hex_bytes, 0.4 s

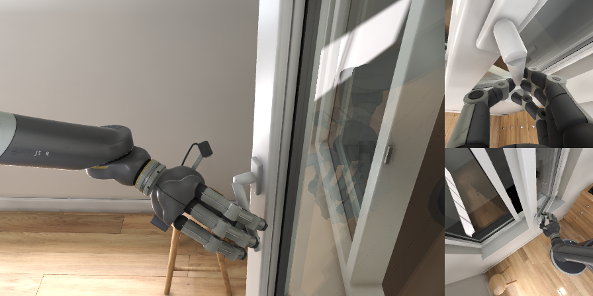R 39 611 538, 85 36 -38, -8 -63 -78, 8, tips 0 -19 174, 30 2 175, 0 13 177, -30 -5 171. Camera 2012, 0 62 79, 100 0 0

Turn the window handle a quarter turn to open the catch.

88B8FF80B5B896C5DEFFF800800800800800800800800800800800800
